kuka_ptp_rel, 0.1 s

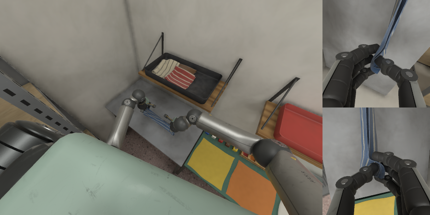R joints 54 11 -89 86 -52 -47 154, 493 92 177, 34 22 -91, 93 -22 30, 0, tips 0 -4 143, 23 2 144, 0 12 148, -23 2 144. L joints 5 7 13 94 -30 -81 17, 555 343 178, 30 8 -95, -95 3 -30, 0, tips 0 6 143, 23 -3 144, 0 -12 147, -23 -2 144. Torso joints 936. Base. Head 23 54. Camera 124 29 912, 53 22 -82, 39 -92 0

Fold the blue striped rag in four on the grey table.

R: PTP_REL {A1 0.03, A2 -0.02, A3 -0.01, A4 -0.08, A5 0.01, A6 0.08, A7 -0.02}
L: PTP_REL {A1 0.06, A2 0.02, A3 -0.04, A4 -0.09, A5 0.04, A6 0.00, A7 -0.01}
